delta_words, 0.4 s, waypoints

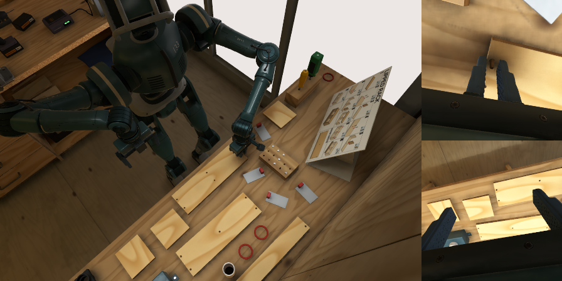R -300 827 422, 0 100 0, 73 0 69, 110. L 51 1112 550, 1 100 0, -72 0 -69, 16. Base. Camera 1147, -7 87 49, 100 8 0

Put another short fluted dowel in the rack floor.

R right 0 L up 33 tipaway 0 B500500500
